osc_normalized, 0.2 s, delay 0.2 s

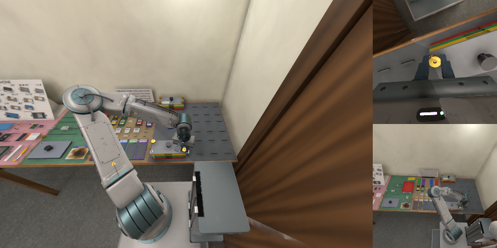R -75 -303 81, 0 0 -100, 97 -26 0, 22. Base. Head -91 47. Camera -78 71 704, -1 -68 -74, -100 2 0

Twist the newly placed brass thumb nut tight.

[0.000, 0.000, 0.000, 0.000, 0.000, 0.000, 0.41, 0.000, 0.000, 0.000, 0.000, 0.000]
